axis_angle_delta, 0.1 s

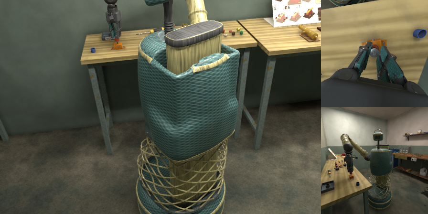R 670 -23 947, 0 0 -100, 79 61 1, 24. Base. Camera -1001 742 1631, 69 -44 -57, -57 -82 -6

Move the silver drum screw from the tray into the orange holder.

position: 0.0 -0.1 -0.1; rotation: 0.00 0.00 -1.00 28.0; gripper: 1.5
base: 0.0 0.0 0.0
